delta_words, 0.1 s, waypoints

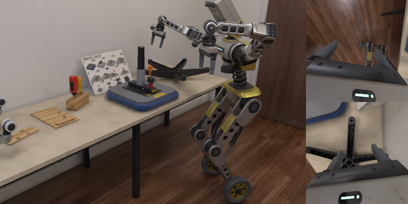R 41 556 2631, -21 98 -5, -75 -13 65, 85. L 280 442 1545, 0 100 0, -29 0 96, 110. Base. Camera 1528, 1 38 93, 100 -2 0

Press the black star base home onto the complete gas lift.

R right 18 up 19 away 17 tipaway 2 cw 10 tipright 2 L down 1
